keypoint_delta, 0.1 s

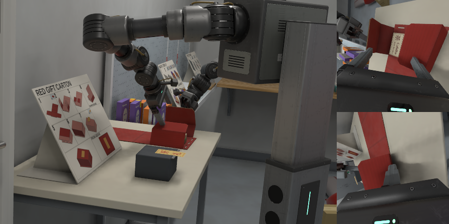R 66 449 2100, -48 70 -54, 17 67 72, 0. L 16 389 1952, 40 77 50, -18 60 -78, 106. Base. Camera 506, 1 20 98, 100 -7 0

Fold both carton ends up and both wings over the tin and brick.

R496504483500499500502505507 L500500500500500501500500501 B500500500
